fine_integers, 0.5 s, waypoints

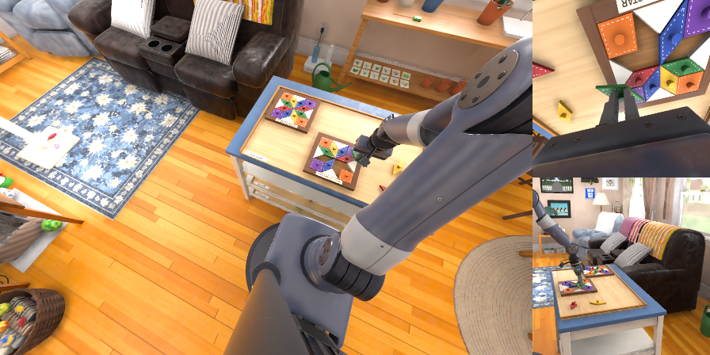R 487 -13 75, 20 0 -98, -4 100 -1, 13. Base. Head 25 66. Camera -5 179 693, 37 17 -91, 42 -91 0
48650,-1267,7548,-579,29346,-40,1269,0,0,0,4346,11518

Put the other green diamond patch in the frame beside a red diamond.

44662,2551,6633,-3730,29197,294,30,0,-3,-1,4331,11496
